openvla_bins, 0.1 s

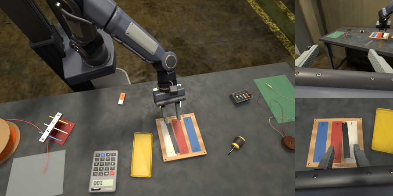R 97 80 572, 18 92 35, -97 23 -10, 42. L -41 -602 720, 69 68 -25, -72 69 -11, 110. Camera 1494, -1 -43 -90

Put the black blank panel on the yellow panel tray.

129 134 128 128 128 128 97 128 128 128 128 128 128 255
